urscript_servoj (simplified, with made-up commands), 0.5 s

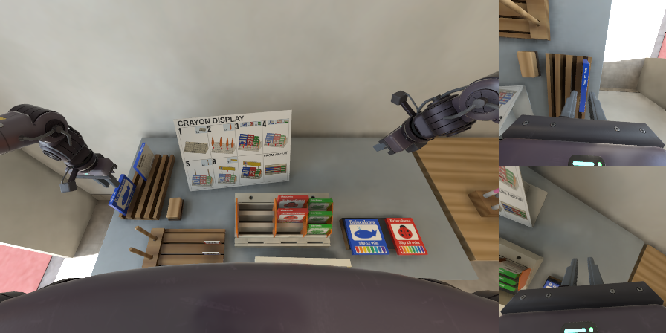R joints 100 80 -105 107 -64 -10 80, 511 -398 291, 39 0 -92, 52 -82 22, 18. L joints 97 70 -124 86 -63 4 -75, 444 467 165, 0 0 -100, 2 100 0, 22. Torso joints 876. Base. Head 0 57. Camera 125 0 773, 54 0 -84, 0 -100 0
right: servoj([1.7426, 1.4009, -1.8341, 1.8630, -1.1104, -0.1711, 1.3932])
right: rq_move(212)
left: servoj([1.6933, 1.2269, -2.1661, 1.5000, -1.0940, 0.0713, -1.3128])
left: rq_move(204)
set_torso([0.876])
set_base([0.000, 0.000, 0.0000])
set_head([0.0010, 0.9989])

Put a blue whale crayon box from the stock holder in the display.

left: servoj([1.5761, 1.1677, -2.1756, 1.4228, -0.9754, 0.0828, -1.3108])
set_base([0.000, 0.000, 0.0003])
